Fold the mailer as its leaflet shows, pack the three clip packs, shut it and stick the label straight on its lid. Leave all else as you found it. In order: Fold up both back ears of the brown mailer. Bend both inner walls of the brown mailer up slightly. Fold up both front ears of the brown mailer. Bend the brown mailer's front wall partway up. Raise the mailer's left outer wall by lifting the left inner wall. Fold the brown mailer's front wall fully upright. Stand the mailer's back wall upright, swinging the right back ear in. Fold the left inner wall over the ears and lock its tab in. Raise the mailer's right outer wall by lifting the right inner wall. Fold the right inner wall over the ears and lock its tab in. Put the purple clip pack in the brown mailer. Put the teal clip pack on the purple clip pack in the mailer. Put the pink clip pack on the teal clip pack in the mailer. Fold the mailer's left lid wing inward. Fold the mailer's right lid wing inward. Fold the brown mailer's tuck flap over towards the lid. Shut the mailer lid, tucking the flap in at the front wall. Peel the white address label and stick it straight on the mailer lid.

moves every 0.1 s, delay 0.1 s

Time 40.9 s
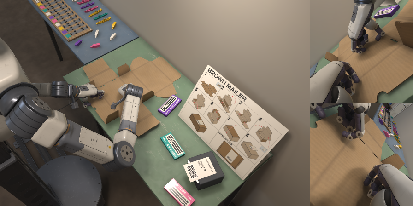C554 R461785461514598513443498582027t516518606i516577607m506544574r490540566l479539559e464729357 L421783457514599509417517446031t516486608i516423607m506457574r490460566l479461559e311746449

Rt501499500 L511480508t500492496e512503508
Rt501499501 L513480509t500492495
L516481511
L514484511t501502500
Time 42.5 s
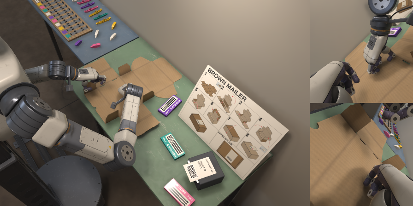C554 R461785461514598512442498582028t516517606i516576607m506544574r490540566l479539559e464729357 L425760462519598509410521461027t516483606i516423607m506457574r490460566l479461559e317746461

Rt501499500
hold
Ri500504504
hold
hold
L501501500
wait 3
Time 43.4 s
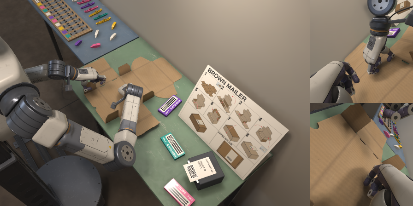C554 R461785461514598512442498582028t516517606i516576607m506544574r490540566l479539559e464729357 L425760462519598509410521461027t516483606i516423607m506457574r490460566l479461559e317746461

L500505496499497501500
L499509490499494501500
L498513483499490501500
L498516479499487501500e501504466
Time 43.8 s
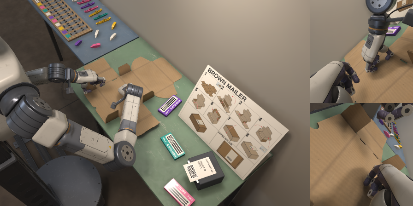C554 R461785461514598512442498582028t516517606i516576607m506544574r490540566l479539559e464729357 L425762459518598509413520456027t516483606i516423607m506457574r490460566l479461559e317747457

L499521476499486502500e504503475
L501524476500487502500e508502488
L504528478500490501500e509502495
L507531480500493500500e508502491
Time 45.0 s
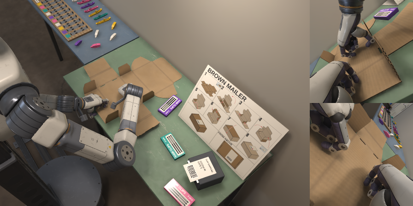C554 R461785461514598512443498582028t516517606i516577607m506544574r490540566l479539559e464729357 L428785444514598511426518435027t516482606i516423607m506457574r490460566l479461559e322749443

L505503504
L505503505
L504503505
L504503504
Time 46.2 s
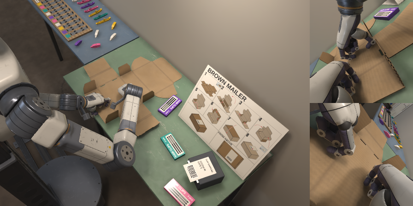C554 R461785461514598512442498582028t515517607i516577607m506544574r490540566l479539559e464729357 L430784445512599511426517435030t516485607i516423607m506457574r490460566l479461559e325749444

L507489506
Rt502499500 L509486508t500496498
Rt502499500 L510486509
L509491508t500495497
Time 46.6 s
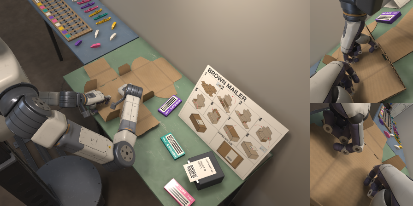C554 R461785461514598512442498582028t516517606i516577607m506544574r490540566l479539559e464729357 L431779446512599511426517435030t516485608i516423607m506457574r490460566l479461559e326749444

L508496507t500494497
R499517495
Lt500493497
hold
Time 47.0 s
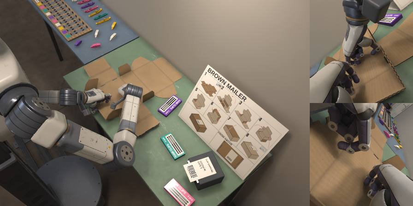C554 R461785461514598512442498582028t516517606i516577607m506544574r490540566l479539559e464729357 L432778446512599511426517435029t516485607i516423607m506457574r490460566l479461559e327749444

L508498508t500494497
Rt502499501 L511493511
L515489514
Ri501502505 L517490515
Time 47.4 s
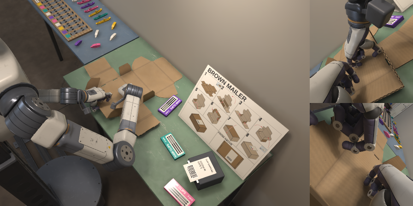C554 R461785461514598513442498582028t516517607i516578607m506544574r490540566l479539559e464729357 L433775447513599511426517435027t516482606i516423607m506457574r490460566l479461559e329750444

L518494515
L517497514e514500508
Rt502499500i501502504 L514498513
L508496509t501499499
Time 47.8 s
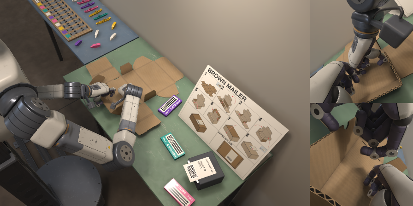C554 R461785461515598513442498582028t517517607i516577608m506544574r490540566l479539559e464729357 L438770451513599511426517435025t516480605i516423607m506457574r490460566l479461559e334750446

L503492504t501500500
Rt501499500 L499486501t500501501
R499517494i501501504 L496484501500501499500t500501500e499500506
R499516494t500499500 L493490505500505499500t500503501e493499519
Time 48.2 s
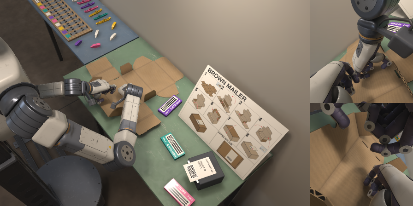C554 R461785461514598512442498582028t517517607i516577608m506544574r490540566l479539559e464729357 L438767452513599511426517435024t517479605i516423607m506457574r490460566l479461559e336750446

L489495511501509500500t500503501e485498526
L485495517501512500500e477495531
L483494519500514499500
L482493519500515499500
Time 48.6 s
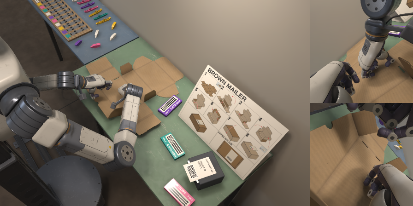C554 R461785461514598512442498582028t517517607i516577608m506544574r490540566l479539559e464729357 L432763457516598511418519446027t517482606i516423607m506457574r490460566l479461559e330749456

L483494518500514499500
Rt499500500i501501503 L488495514500511499500
L493497509500507499500
L498499505
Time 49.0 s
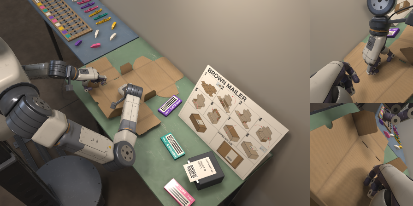C554 R461785461514598512442498582028t517517607i516577608m506544574r490540566l479539559e464729357 L425760463519598508410521463028t517483606i516423607m506457574r490460566l479461559e318743470

hold
Rt499500500
hold
Lt500500501i500499502
Ri501500504 Lt501504507i500494509m500499509
Rt498500500 Lt503513514i502483516m499488532
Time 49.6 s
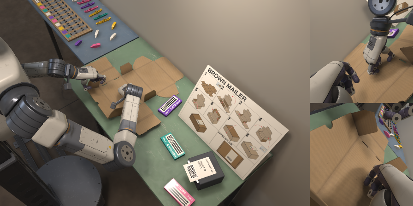C554 R461785461514598512443498582028t517517606i516577607m506544574r490540566l479539559e464729357 L425760463520598507409521464028t517483607i516423608m506457574r490460566l479461559e317742472

Lt498522516i506476514m499466546
Ri501499503 Lt496523510i505481508m500446539
Lt497517503i505492502m501450520
R499515494 Li503496499m501471503
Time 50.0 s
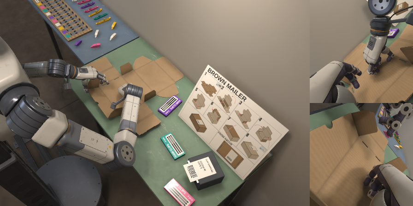C554 R461785461514598512442498582028t515517606i516577607m506544574r490540566l479539559e464729357 L425760463520598507409521464086t515507624i521396625m505416625r490460566l479461559e317742472

Lm501486499
Rt501500500i501500504
L501500501500501501500t500489501i500506500m500508500
L501499505500506502500t500484501i500510500m500513500
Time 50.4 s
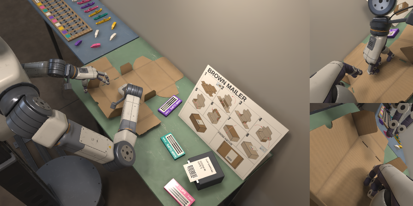C554 R461785461514598512443498582028t515517606i516577607m506544574r490540566l479539559e464729357 L425760463520598507409521464096t515512623i523397625m506394625r490460566l479461559e317742472

L501498511500511503500i500510500m500512500
L502496516500517504500t500495500i500503499
R499516494 L502494520500522505500t499498500i500504500m500504500
Ri501499504 L502493523500524507500
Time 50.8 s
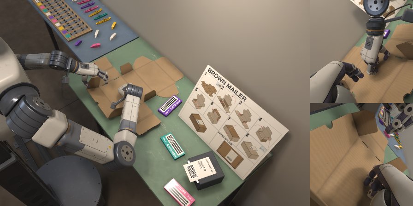C554 R461785461514598512442498582028t515517606i516577607m506544574r490540566l479539559e464729357 L425758468516599505403516483074t515497624i523407625m506408625r490460566l479461559e317738482

L502492524499526507500t500499500
L501494526499527506500
Rt501499501 L499496529499527504500
L495500534498527502500
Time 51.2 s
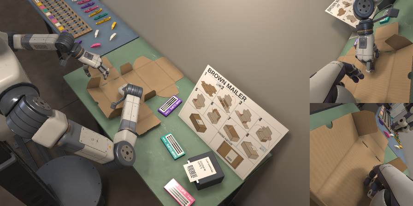C554 R461785461514598512442498582027t515517606i516577607m506544574r490540566l479539559e464729357 L424755479507600500403507522070t515496624i523411626m506410625r490460566l479461559e319723502

Rt502499501 L491504539497527500500
Rt502500500 L487507543496526497500
L485510547495526495500
L484514549493525492500
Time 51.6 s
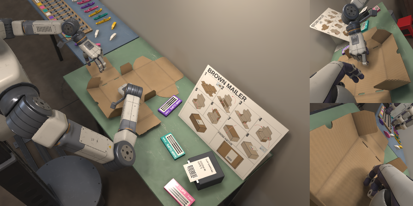C554 R461785461514598512442498582027t516517607i516576607m506544574r490540566l479539559e464729357 L419757496508599493419510557070t515496624i523411626m506410625r490460566l479461559e317711512

L485518550491523490500
Ri501500503 L488522546488516488500
L492525542486510488500
Rt502499500 L495527530488506490500
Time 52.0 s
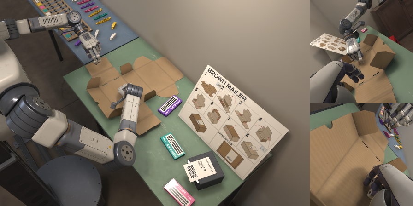C554 R461785461514598512442498582027t516518606i516576607m506544574r490540566l479539559e464729357 L413764515520595474441532574070t515496624i523411626m506410625r490460566l479461559e321713511

L498526514492502493500
Ri501500504 L500523504495501497500
L501518501497500499500
L501510500
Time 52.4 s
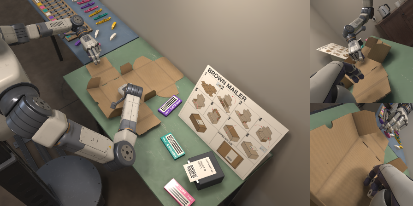C554 R461785461514598512442498582027t516518606i516576607m506544574r490540566l479539559e464729357 L412774521527589463448546572070t515496624i523411626m506410625r490460566l479461559e331718509

L501504500500500500500
L501501501
hold
Rt501499500i501501504
L504501498499500499500
L507501494496500498500
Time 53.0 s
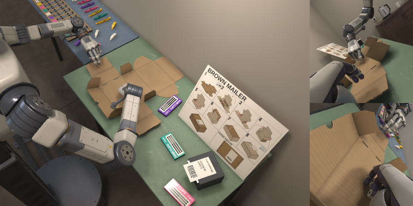C554 R461785461514598512442498581027t516518606i516576607m506544574r490540566l479539559e464729357 L412775520528588462448547571070t515496624i523411626m506410625r490460566l479461559e333719508

L510501489493500496500
L513501485491500494500
L515498482489500492500
L515495481488500491500
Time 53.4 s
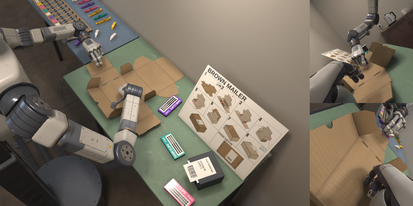C554 R461785461514598512442498582027t516518606i516576607m506544574r490540566l479539559e464729357 L417775514535581453452559565071t515496624i523411626m506410625r490460566l479461559e336722506

L513486484490500492500
L511477487492500495500
L510470489494500496500
L509470489496500498500e489499502
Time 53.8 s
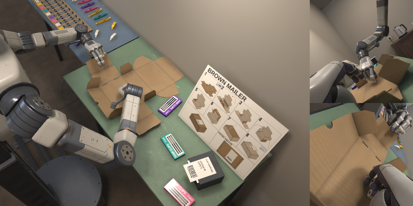C554 R461785461514598512442498582027t516517606i516576607m506544574r490540566l479539559e464729357 L422766507543570442459572556072t515498624i523411626m506410625r490460566l479461559e338725502

L511472487497500498500t500497500e490498502
Rt502498500 L514474483
L516477480498500499500t500496500
L517481478498500499500
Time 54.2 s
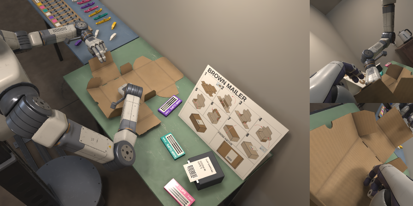C554 R461785461514598512442498582027t516517606i516576607m506544574r490540566l479539559e464729357 L426755502544567440461574554072t515497624i523411626m506410625r490460566l479461559e333725503

Ri501502504 L519485476498500499500
L520489475498500499500t500497501
L521494474
L521498474499500499500e509506494
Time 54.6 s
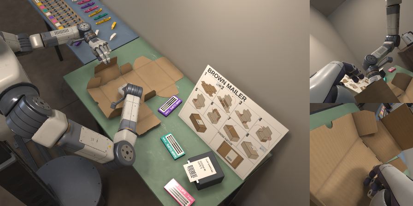C554 R461785461514598512442498582027t516517606i516576607m506544574r490540566l479539559e464729357 L435748490545565438462576552070t515496624i523411626m506410625r490460566l479461559e335727500

L521501474498500499500e510507493
Rt501498501 L521504474497500498500e512509489
L519510476497500497500e513510486
L516518479497500498500
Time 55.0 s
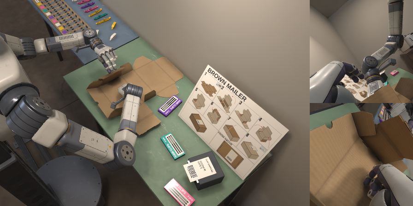C554 R461785461514598512442498582027t516517607i516576607m506544574r490540566l479539559e464729357 L443748478547562436464579550069t515495625i523411626m506410625r490460566l479461559e339730497

L512520486497500499500t500499499
Ri501502504 L507518493t500500499
L500508503501499500500t500502499
L493496513503500502500t500504500
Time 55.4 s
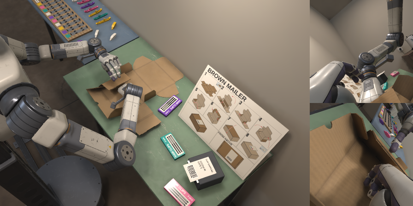C554 R461785461514598512442498582027t516518607i516577607m506544574r490540566l479539559e464729357 L447755473547559435465581548065t515491624i523411626m506410625r490460566l479461559e344734492

Rt501498500 L485485524504500503500t500505500
L478479533506500505500t500505500
L473482539509500507500e475477527
L471488543512500509500e475473528
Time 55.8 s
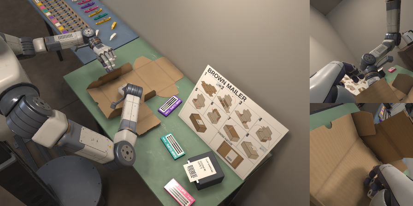C554 R461785461514598512442498582027t516518607i516576607m506544574r490540566l479539559e464729357 L439748484544567440461574554071t515496624i523411626m506410625r490460566l479461559e338730498

L469495532513495511500t500499500e464476521
Rt501498500 L470501512513487513500
L472505492512482514500
L476505480511479514500
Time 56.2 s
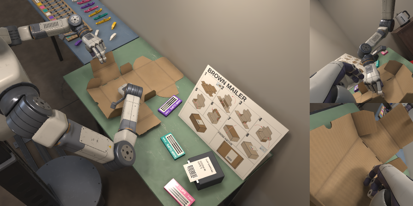C554 R461785461514598512442498582027t516517606i516576607m506544574r490540566l479539559e464729357 L425747495537584460441554560071t515496624i523411626m506410625r490460566l479461559e322719507

L482506474509479512500
L486507474508479510500
Ri500503504 L491507474506480508500
L497507473503480506500
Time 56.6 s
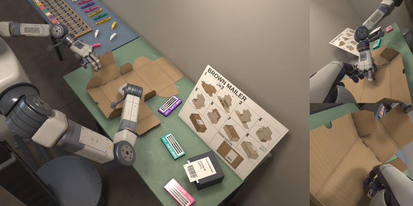C554 R461785461514598512442498582027t516517606i516576607m506544574r490540566l479539559e464729357 L416750485530594483417534544071t515496624i523411626m506410625r490460566l479461559e303709508

L501508474502481505500e496522483
L505510473502479505500e502541468
L508512472501476505500e508553455
L510513471501474504500
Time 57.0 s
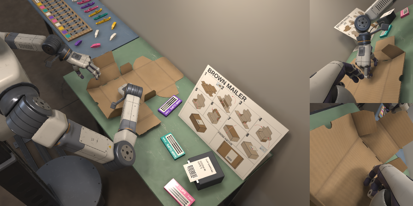C554 R461785461514598512442498582027t516517606i516576607m506544574r490540566l479539559e464729357 L416754474526596493406527521071t515496624i523411626m506410625r490460566l479461559e301717501

L510515470501473503500
L509518475501472502500
L505523483502472500500
L502528490502473498500
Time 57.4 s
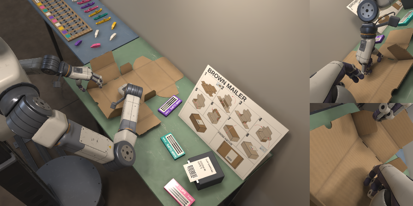C554 R461785461514598512442498582027t516517606i516577607m506544574r490540566l479539559e464729357 L419760462523597503404523483071t515496624i523411626m506410625r490460566l479461559e306739473

L500529496502475497500
L499526499503479497500
L499520499503485498500
Rt501497501 L500513499502491499500
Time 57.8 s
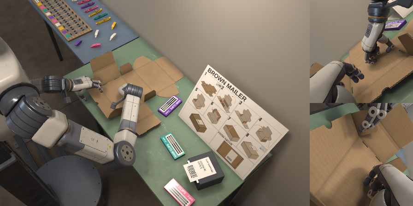C554 R461785461514598512442498582027t516518606i516577607m506544574r490540566l479539559e464729357 L419770459524596514418528450071t515496624i523411626m506410625r490460566l479461559e305745444

Ri501503505 L501506501501496499500
L501503501
Rt501497500
hold
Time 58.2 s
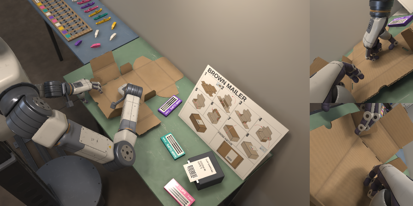C554 R461785461514598512442498582027t516517607i516576608m506544574r490540566l479539559e464729357 L419773459525595518423531444071t515496624i523411626m506410625r490460566l479461559e305744437

L505504503t500495500i500504500m500505500
L510510508e508503509
Ri501504504 L515509512499500501500i500504500
L519502514498500503500t501493500i500503500m500503500r500500499e522507518
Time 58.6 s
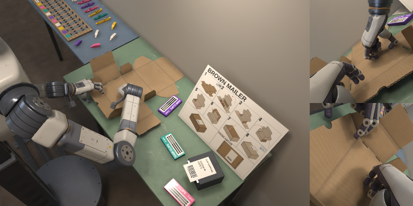C554 R461785461514598512442498582028t516517607i516576608m506544574r490540566l479539559e464729357 L421775460525595518423531444064t515493624i523414626m506414625r490460566l479461559e307745438

Ri500504504 L521494515495500506500t500499500i501500500m500501500r501500500e530508528
L520489515493500510500i501500500r501500500e538507535
L521489515492500512500r500500501e542505537
L522496516491500513500r499500500e544501537
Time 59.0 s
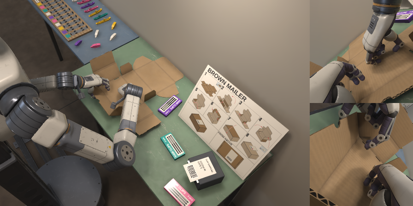C554 R461785461514598512442498582028t516517607i516577608m506544574r490540566l479539559e464729357 L429773466514598511421518442064t515494624i524415626m506416625r491460566l479461559e319748449

L521505515491500512500t500494501e539497534
L517514512492500510500t500492501e529496524
L511519509494500508500t501491501e518497512
L507520506496500506500t501492501
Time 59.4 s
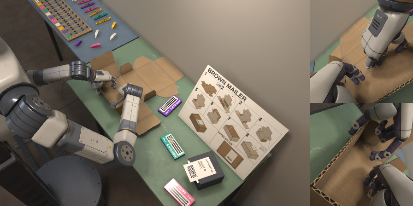C554 R461785461514598512442498582028t516517607i516577608m506544574r490540566l479539559e464729357 L435775471500600499419499441064t515495624i524415626m506416625r490460566l479461559e335747463

L505517504t501494500
Rt500498500 L503515503t501495500
L502511502t500496500
Lt500498500
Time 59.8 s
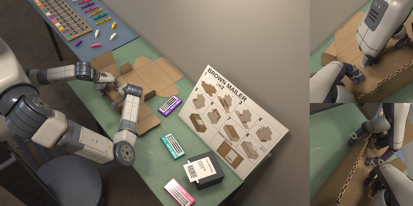C554 R461785461514598512442498582028t516517607i516577608m506544574r490540566l479539559e464729357 L436780472495600496419494441057t515488624i524416625m506416625r490460566l479461559e338747464

Li500499500
Lt500499501
Rt501499499 Lt500500501
L500510501i500498500
Ri501503503 L500513501t500500499m501499501
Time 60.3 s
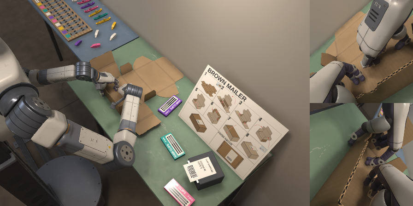C554 R461785461514598512443498582028t516517607i516577608m506544574r490540566l479539559e464729357 L436780472496600496419494441057t515489625i524417625m506416625r490460566l479461559e337747464

L500516501m501498501
L500518501i500497500
Ri501502504 L499519500t500500501
Li500495500m501496501
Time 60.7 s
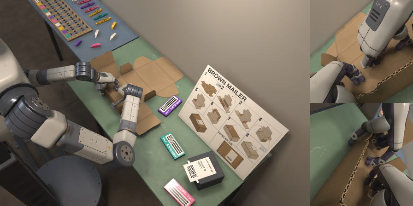C554 R461785461514598513443498582028t516518606i516578607m506544574r490540566l479539559e464729357 L437780472497600497419496441057t515490624i524418625m506418625r490460566l479461559e337747464

R498517495i501501504 Lt500499501m501495502
Rt500498500 Li501494501
Ri501501504 Li501493501m501495502
R499512495 L498519501t500499499i501492501
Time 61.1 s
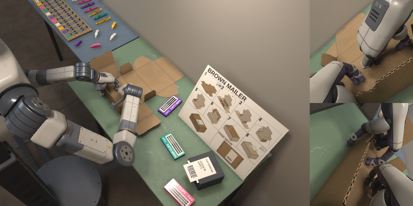C554 R461785461515598513443498582028t516518606i516578607m506544574r490540566l479539559e464729357 L437780472498600497419497441058t515491625i523419625m506417624r490460566l479461559e337747463

R499501496t501498500i501501504 L499521501m501494502
R500485499t501499500 Li501491500
R502465504498500500500t500501500i501499502 L498522500t500499500i501490500m501492502
R506457506498506504500i500498498 Li501489500
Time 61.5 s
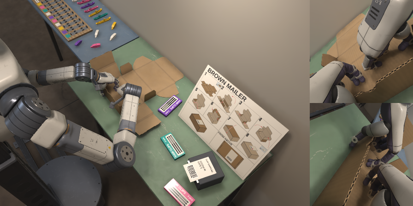C554 R460782459514598510442500582030t517516607i517579611m506544574r490540566l479539559e465728356 L437781472499600498419498441057t515491624i523420625m506418625r490460566l479461559e337747463

R511468502496514510500i499498497 Li501488500m501491502
R515480500495520514500i499499497 Li501487501m501491503
R515489499495522515500 Lm501490503
R515493499495522516500i500500499 Li502486501
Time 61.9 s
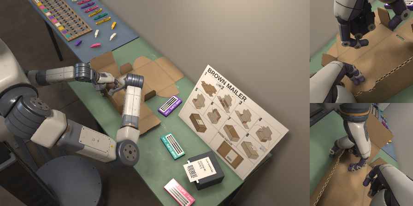C554 R462768460506600505454498589028t516517607i516576609m506544574r490540566l479539559e468725357 L437781472499600498419498441057t515491624i523419625m506418624r490460566l479461559e336747463

R516495498496522516500 Li502486500
R517494498496523515500 L499522501i502485499m501489502
R516495498495523515500 Li502485499
R516495498495523516500 Li502484499
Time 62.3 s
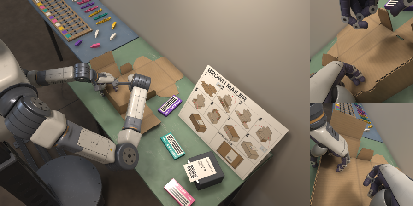C554 R467763458481598501492498600027t516517607i516576607m506544574r490540566l479539559e468725354 L437780472500600498419499441058t515490624i523419626m506417625r490460566l479461559e336747463

R516495498495522515500 Lt500499501m501489502
R516495498495522515500
R516495497495523516500 Lm501488503
R516495497495523516500
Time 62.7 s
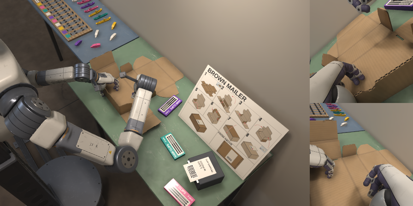C554 R472759456460592504525507597027t516517607i516576607m506544574r490540566l479539559e467726352 L437781472500600498419499441061t515491625i524413626m506417625r490460566l479461559e336747463

R516495497495522515500 Lt500497500i500498500m500498502
R515496497495522515500 Lt501493499i499510500m500502501r500500498l500500499
R514495497496523515500 Lr500500497l500500498
R514495497496522515500 Lm500502501
